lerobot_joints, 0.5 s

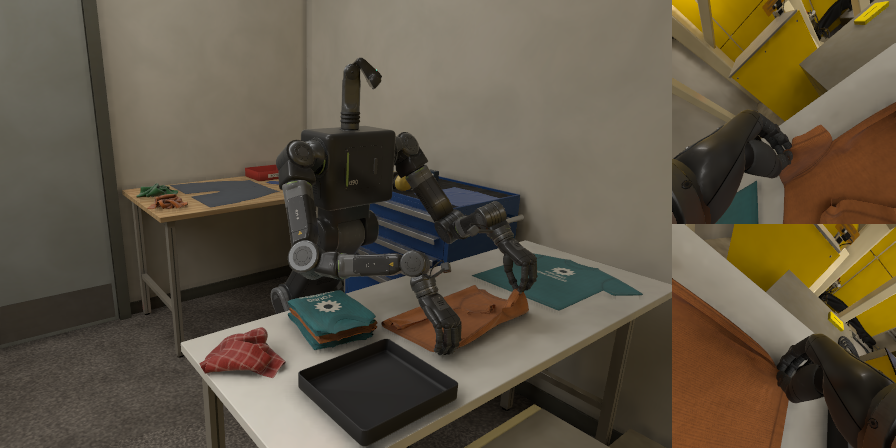R joints 37 17 -40 81 13 -69 37, 572 -127 815, 1 0 -100, 100 0 1, 0, tips 17 47 119, 21 61 125, 4 60 124, -12 57 122, -28 59 110. L joints 33 17 -26 95 10 -77 27, 575 166 905, 13 0 -99, -99 0 -13, 0, tips 16 -43 122, 20 -57 125, 4 -55 124, -12 -51 122, -28 -54 109. Torso joints 342. Base. Camera 1323 -1035 1482, -77 57 -29, 59 81 2
{"right_j1.pos": 36.7, "right_j2.pos": 16.8, "right_j3.pos": -40.3, "right_j4.pos": 80.7, "right_j5.pos": 12.7, "right_j6.pos": -69.1, "right_j7.pos": 36.9, "right_grip.pos": 0, "right_thumb_x.pos": 17.2, "right_thumb_y.pos": 47.2, "right_thumb_z.pos": 119.2, "right_index_x.pos": 21.3, "right_index_y.pos": 61.0, "right_index_z.pos": 124.9, "right_middle_x.pos": 3.9, "right_middle_y.pos": 60.5, "right_middle_z.pos": 124.4, "right_ring_x.pos": -12.4, "right_ring_y.pos": 57.5, "right_ring_z.pos": 121.8, "right_little_x.pos": -28.1, "right_little_y.pos": 59.3, "right_little_z.pos": 109.5, "left_j1.pos": 33.2, "left_j2.pos": 16.9, "left_j3.pos": -26.0, "left_j4.pos": 95.2, "left_j5.pos": 9.6, "left_j6.pos": -77.2, "left_j7.pos": 27.2, "left_grip.pos": 0, "left_thumb_x.pos": 15.6, "left_thumb_y.pos": -42.5, "left_thumb_z.pos": 122.4, "left_index_x.pos": 20.4, "left_index_y.pos": -56.5, "left_index_z.pos": 125.4, "left_middle_x.pos": 4.3, "left_middle_y.pos": -55.0, "left_middle_z.pos": 123.9, "left_ring_x.pos": -12.5, "left_ring_y.pos": -51.4, "left_ring_z.pos": 121.7, "left_little_x.pos": -27.6, "left_little_y.pos": -53.6, "left_little_z.pos": 109.2, "t1.pos": 341.9, "forward.pos": 0.0, "left.pos": 0.0, "turn_left.pos": 0.0}

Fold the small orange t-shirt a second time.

{"right_j1.pos": 36.1, "right_j2.pos": 17.1, "right_j3.pos": -40.3, "right_j4.pos": 81.6, "right_j5.pos": 12.6, "right_j6.pos": -69.4, "right_j7.pos": 37.2, "right_grip.pos": 0, "right_thumb_x.pos": 18.9, "right_thumb_y.pos": 65.7, "right_thumb_z.pos": 109.8, "right_index_x.pos": 20.1, "right_index_y.pos": 42.1, "right_index_z.pos": 117.9, "right_middle_x.pos": 4.2, "right_middle_y.pos": 50.7, "right_middle_z.pos": 121.6, "right_ring_x.pos": -12.4, "right_ring_y.pos": 54.8, "right_ring_z.pos": 121.9, "right_little_x.pos": -27.2, "right_little_y.pos": 56.6, "right_little_z.pos": 109.5, "left_j1.pos": 33.2, "left_j2.pos": 16.9, "left_j3.pos": -26.0, "left_j4.pos": 95.2, "left_j5.pos": 9.6, "left_j6.pos": -77.2, "left_j7.pos": 27.2, "left_grip.pos": 0, "left_thumb_x.pos": 16.7, "left_thumb_y.pos": -50.7, "left_thumb_z.pos": 119.3, "left_index_x.pos": 20.1, "left_index_y.pos": -49.6, "left_index_z.pos": 123.1, "left_middle_x.pos": 4.3, "left_middle_y.pos": -53.8, "left_middle_z.pos": 123.3, "left_ring_x.pos": -12.5, "left_ring_y.pos": -52.2, "left_ring_z.pos": 121.7, "left_little_x.pos": -27.6, "left_little_y.pos": -53.5, "left_little_z.pos": 109.2, "t1.pos": 341.8, "forward.pos": 0.1, "left.pos": 0.0, "turn_left.pos": 0.0}
